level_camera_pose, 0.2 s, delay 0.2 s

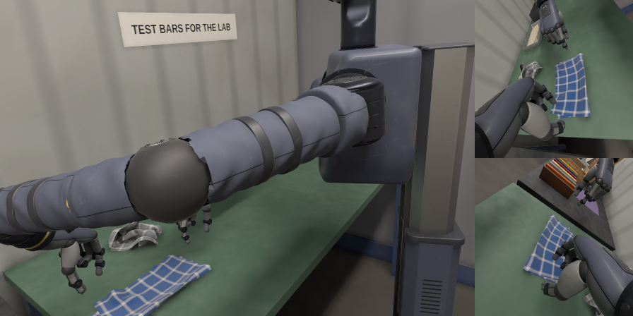R -142 438 759, 3 100 -4, -68 0 -74, 30, tips 15 16 124, 15 78 125, 6 43 74, -10 40 66, -22 40 59. L -321 396 552, 7 100 -2, -26 0 -97, 21, tips 15 -22 124, 15 -73 125, 6 -43 74, -10 -40 66, -21 -39 59. Base. Camera 530, -3 31 95, 100 9 0
R464609440503600496432500426030t500500500i500500500m500500500r500500500l500500500 L420599388507600498474500403021t500500500i500500500m500500500r500500500l500500500 B500500500

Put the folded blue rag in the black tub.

R458621439500600498437498423030i500499500l501500499 Ll501500499
